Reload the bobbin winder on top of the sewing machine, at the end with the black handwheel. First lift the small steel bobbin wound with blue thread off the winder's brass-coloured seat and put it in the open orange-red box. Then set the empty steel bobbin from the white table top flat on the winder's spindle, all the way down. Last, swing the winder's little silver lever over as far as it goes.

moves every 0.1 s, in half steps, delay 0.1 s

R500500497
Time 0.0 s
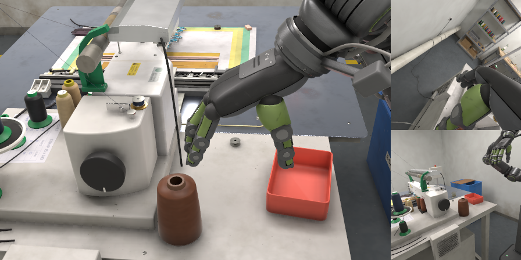C535 R508581353500600500401500512083t516498613i525600610m507602614r489602610l471598591e568575409

hold
Rr499492502l500498501
Rr498467499l501481506
Ri501500500r499447479l502457498
Rr500456457l503451476
Rr501479457l503468463
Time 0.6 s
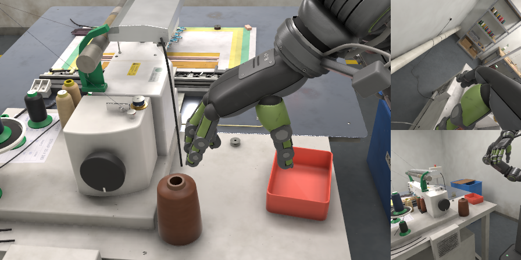C535 R508581353500600500401500512083t516498613i525600610m507602614r487567608l471576597e568575409

Rr501498474l501490472
Rl500501488
Rr500501497l500500495
R496504512t500506500i500495502m500494500r500500499
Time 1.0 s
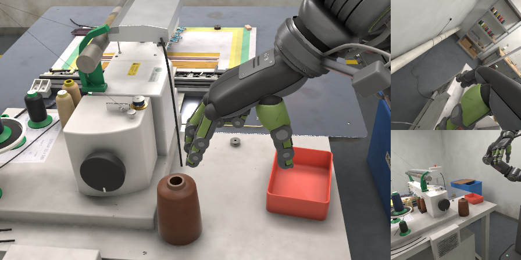C535 R508581353500600500401500512083t516498613i526600610m507602614r488546565l474544561e568575409

R485512536t500512500i500490503m500488500
R472522564500504500500t500511500i500490503m500488500
R463530585500510500500t500511500i500490502m500488500
R460534595500514500500t500511500i500489502m500488500
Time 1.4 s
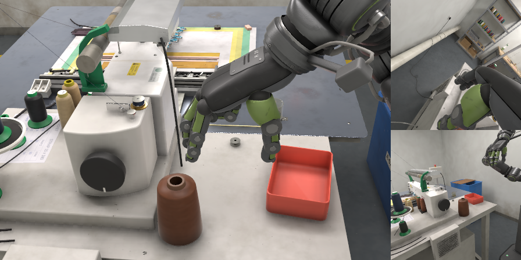C535 R505583360500600500401500513068t516508614i526592612m507592614r488546564l474544558e570578412

R459534597502516501500t500510500i500490501m500489500
R459534597502520501500t500509500i500492501m500495500
R458534598502522501500t500502500i500498500m500497500
R458534598500524500500t500503500i500498500
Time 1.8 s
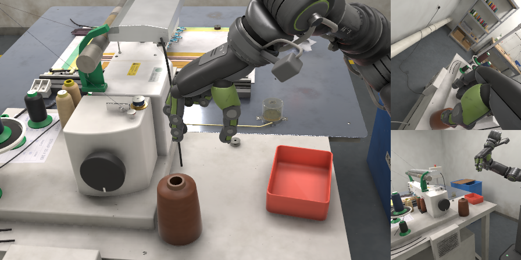C535 R496590380500600500403500524044t516519614i526580614m506579614r488546564l474544558e573586418

R458534598501524498500t500505499i499499500m500496499r500500499
R459534597502524501500t502521495i499491500m500489498r500500498l500500498
R459534597502524501500t500501500i500499500m501500500r500499500l501500500
R458532598502524501500t501510498i500497500m500497500r500500499l500500499
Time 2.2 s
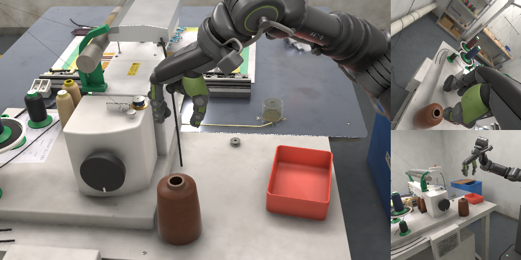C535 R488597401500600499408501539032t517527613i525577614m506574614r488546563l474544558e574590420

R458532598502524501500t499491502i500503500m500505501r500500501l500500501
R458534598502524501500
R459534597502522501500
R457532596502520501500
